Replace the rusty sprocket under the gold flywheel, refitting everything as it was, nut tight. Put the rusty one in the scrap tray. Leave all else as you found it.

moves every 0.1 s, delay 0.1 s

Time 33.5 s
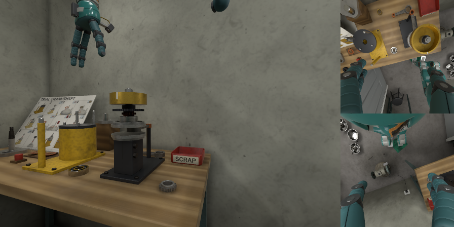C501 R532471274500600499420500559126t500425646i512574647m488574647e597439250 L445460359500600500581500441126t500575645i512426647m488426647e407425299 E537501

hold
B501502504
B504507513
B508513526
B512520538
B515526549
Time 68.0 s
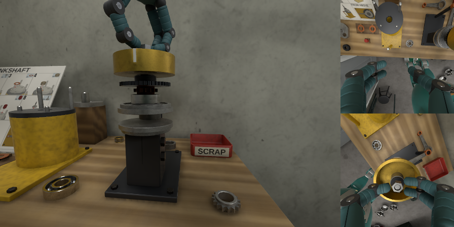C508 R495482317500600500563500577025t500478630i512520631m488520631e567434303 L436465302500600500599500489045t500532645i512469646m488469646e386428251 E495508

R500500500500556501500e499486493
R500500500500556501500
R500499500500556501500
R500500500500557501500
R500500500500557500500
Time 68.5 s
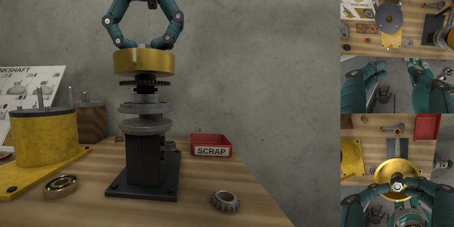C508 R495482317500600500597500474025t500478630i512520630m488520631e567427299 L436465302500600500599500489045t500532645i512469646m488469646e386428251 E495508

R500500500500556500500e498487492
R500500500500556501500
R500500500500557501500
R500500501500557500500e496486490
R500500500500556500500
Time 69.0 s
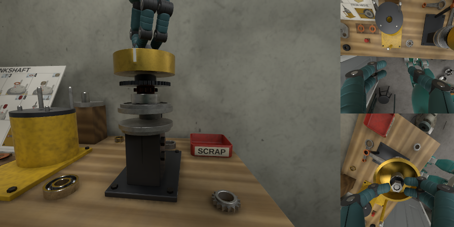C508 R495482317500600500526500403025t500478630i512520630m488520631e566420295 L436465302500600500599500489045t500532645i512469646m488469646e386428251 E495508

R500500500500556501500
R500500500500556501500
R500500500500556501500e498494496
R500500500500557501500e500501501
R500500500500557501500
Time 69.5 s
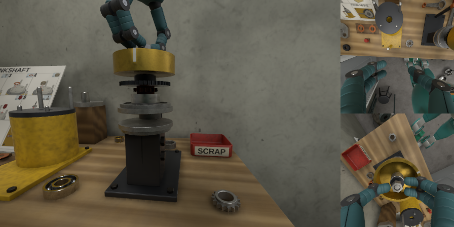C508 R495482317500600500431500428025t500478630i512520630m488520631e565416292 L436465302500600500599500489045t500532645i512469646m488469646e386428251 E495508

R501500500499557500500
R500499500500552500500
R500500500500533500500
R500500500500512500500
hold
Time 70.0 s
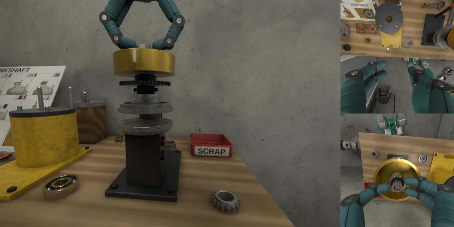C508 R495482317500600500400500501025t500478630i512520630m488520631e563412289 L436465302500600500599500489045t500532645i512469646m488469646e386428251 E495508

hold
Rt500504500i500496500m500495500
R500500500500499500500t500505500i500495500
Rm500495500
R500500500500498500500t500504500i500495500m500495500
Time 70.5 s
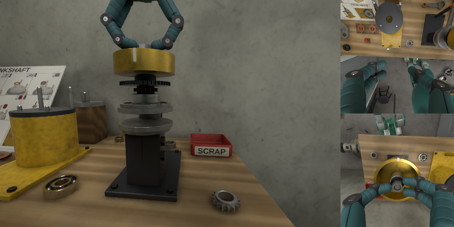C508 R495482317500600500400500501017t500482630i512517630m488516631e563412289 L436465302500600500599500489045t500532645i512469646m488469646e386428251 E495508

R500500500t500498499i500495500m500495499
R500500500500497500500t500498499i500495500m500495500
R500500500500494500500i500501500m500495500
R501500500500489500500t500502499i500499499m500499499
R501500500500470500500t500504498i500498498m500498498
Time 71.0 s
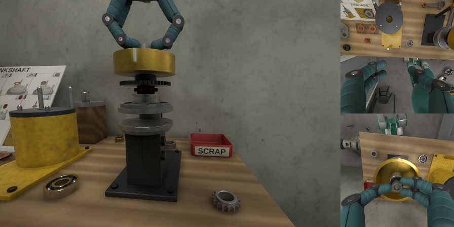C508 R495482317500600500400500491015t500481629i512514631m488511631e563413289 L436465302500600500599500489045t500532645i512469646m488469646e386428251 E495508

R501501500500451500500t500506497i500495497m500497497
R500500499500442500500t500506497i500494497m500496497
R500500499500440499500t500506498i500494498m500495498
R501499499500439499500
R501499499500439499500e504512508
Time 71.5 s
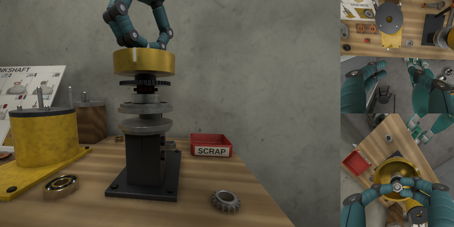C508 R495482317500600500445500417011t500484628i512513630m488511630e566419294 L436465302500600500599500489045t500532645i512469646m488469646e386428251 E495508

R501500499500440500500
R501500499500440500500
R501500500500440499500
R501500500501440499500e501511507
R501500500501440500500
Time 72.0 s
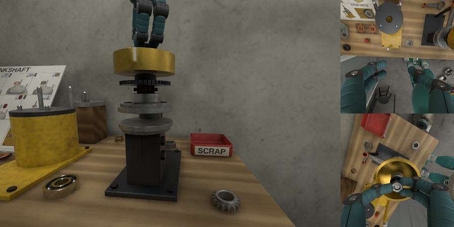C508 R495482317500600500559500419011t500484629i512513631m488511630e567427300 L436465302500600500599500489045t500532645i512469646m488469646e386428251 E495508

R501500500500439500500
R501500500500439499500
R500500500500440499500e499510505
R500500500500440500500
R500500500500440500500
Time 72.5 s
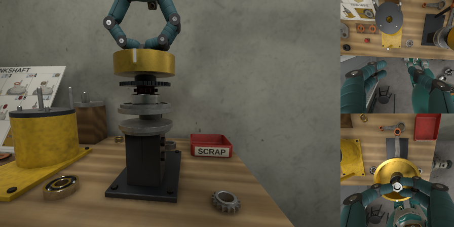C508 R495482317500600500600500506011t500484629i512513631m488511630e567433303 L436465302500600500599500489045t500532645i512469646m488469646e386428251 E495508

R500500500501440500500
R500500500501440500500e499509504
R499500500500440500500
R499500500500440499500
R499500500500439499500 L500500500
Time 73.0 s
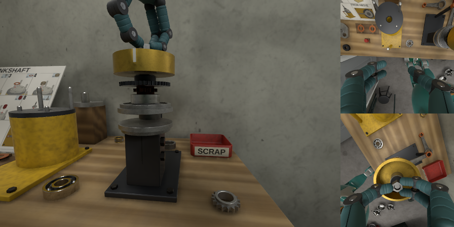C508 R495482317500600500529500596011t500484629i512513631m488511630e567440306 L436465302500600500599500489045t500532645i512469646m488469646e386428251 E495508

R499500500500439500500e500506502
R499500500500440500500e500497499
R499500499500440500500
R499500499500440500500e499505502
R499500499500443499500
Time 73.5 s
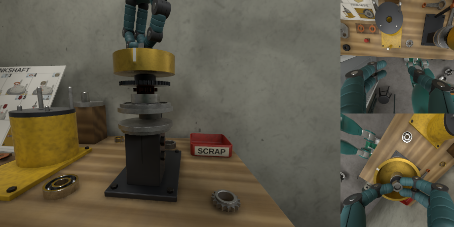C508 R496482318500600500436500576011t500484629i512513631m488511631e567441306 L436465302500600500599500489045t500532645i512469646m488469646e386428251 E495508

R499500499500464499500
R499500499500487500500
hold
hold
Rt500503499i500497499m500498499
Rt500499500i500499500m500499500
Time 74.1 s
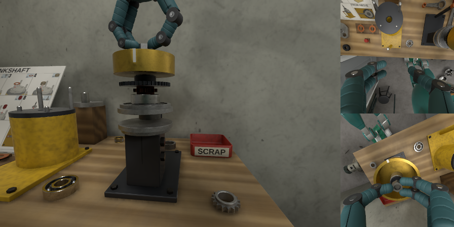C508 R495482318500600500409500542011t500484629i512513631m488511631e566444307 L436465302500600500599500489045t500532645i512469646m488469646e386428251 E495508

R500500498499503500500t500498500i500502500m500502500
R500500498499509500500t500497500i500503500m500503500
R500500499500528500500t500496500i500504500m500504500
R500500499500548500500t500495500i500507500m500509500
R500500500500557500500t500497500e501489496
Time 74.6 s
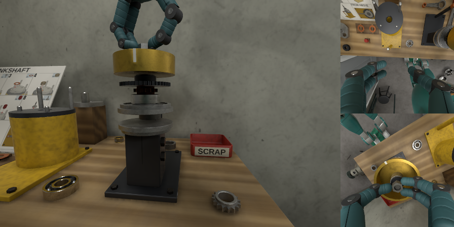C508 R495482317500600500419500558017t500481629i512515631m488514631e566443307 L436465302500600500599500489045t500532645i512469646m488469646e386428251 E495508

R500500500500559501500i500504499m500505499
R500500500500560501500m500502500
R500500500500560501500e502488495
R500500501500559500500
R500499500500560500500
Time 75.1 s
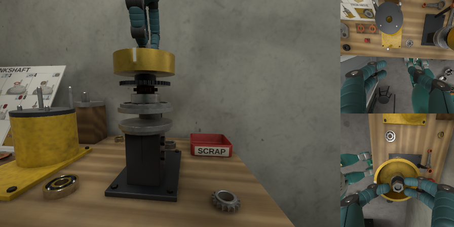C508 R495482317500600500524500597026t500478629i512521630m488521631e567436304 L436465302500600500599500489045t500532645i512469646m488469646e386428251 E495508

R500500500500559501500
R500500500500559501500e501487494
R500500500500559501500
R500500500500559501500
R500501500500560500500
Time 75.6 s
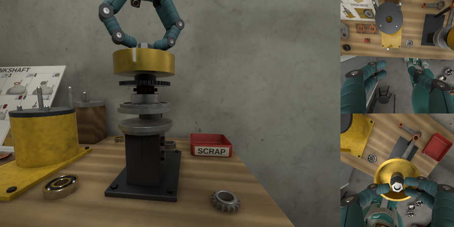C508 R495482317500600500597500524026t500478629i512521630m488521631e568430301 L436465302500600500599500489045t500532645i512469646m488469646e386428251 E495508

R500500500499560500500e499486492
R500500500500559501500
R500499500500559501500
R500500500500559500500
R500500501500560500500e497486491
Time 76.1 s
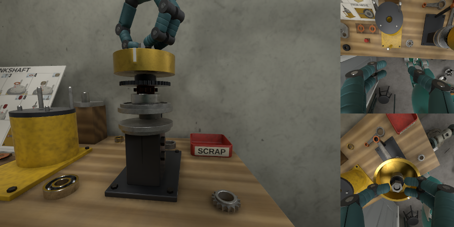C508 R495482317500600500566500425026t500478629i512521630m488521631e567423297 L436465302500600500599500489045t500532645i512469646m488469646e386428251 E495508

R500500500500559501500
R500500500500560501500
R501500500500560500500e495486489
R500500500500559500500
R500500500500559501500
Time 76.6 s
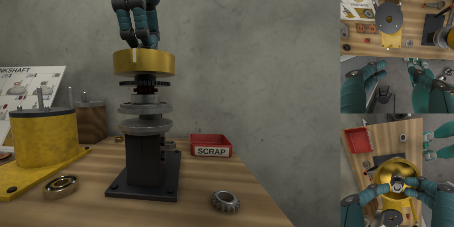C508 R495482317500600500463500407026t500478629i512521630m488521631e565416292 L436465302500600500599500489045t500532645i512469646m488469646e386428251 E495508

R500500500500559501500
R500500500500560500500e492484486
R500499500500556500500
R500499500500535500500
R501501500500512500500
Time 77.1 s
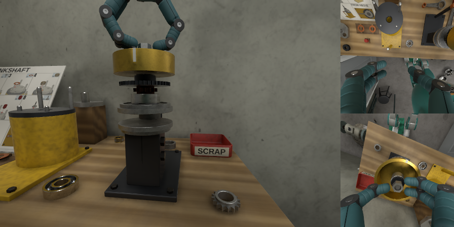C508 R495482317500600500401500484026t500478629i512521630m488521631e561409286 L436465302500600500599500489045t500532645i512469646m488469646e386428251 E495508

hold
R500500501
hold
Rt500505501i500496501m500496500
Rt500506501m500495500
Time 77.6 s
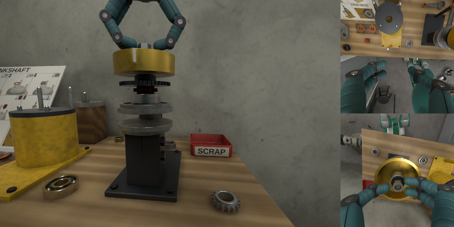C508 R495482317500600500401500489026t500478629i512521630m488521631e561409286 L436465302500600500599500489045t500532645i512469646m488469646e386428251 E495508

R499499499i500495500m500495500
R499499499500499500500t500504500i500494500m500495500
Rt500498500i500494500m500495500
R500500500500498500500t500498499i500495500m500495500
R499500500500497500500i500494500m500495500
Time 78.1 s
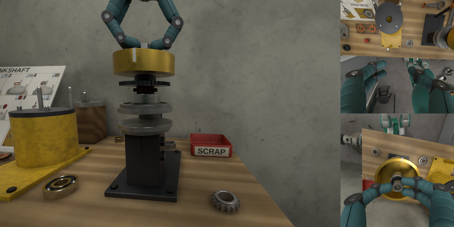C508 R495482317500600500401500488015t500482631i512514631m488514631e561409286 L436465302500600500599500489045t500532645i512469646m488469646e386428251 E495508

R500500500500495500500i500500499m500497500
R501500500500489500500t500504499i500498499m500499499
R501501500500470500500t500507497i500497497m500498498e510517516
R500500499500452500500t500507497i500495497m500497497e513527524
R500500500500444500500
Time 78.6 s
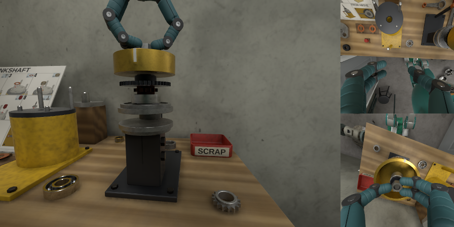C508 R495482317500600500410500455013t500482629i512512631m488511631e565416292 L436465302500600500599500489045t500532645i512469646m488469646e386428251 E495508

R500500500500442499500
R500500500500441499500i500494497m500496498
R500500500500441499500t500506497
R500500500500441500500t500507497i500493497m500495498
R500500500500442500500e502511507
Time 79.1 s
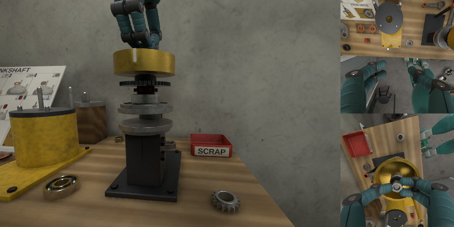C508 R495482317500600500485500401012t500483629i512513631m488511630e566423297 L436465302500600500599500489045t500532645i512469646m488469646e386428251 E495508

R499500500500442500500
R499500500501441499500
R499500500500440500500e500507504
R499500500500440500500
R500500500500441500500
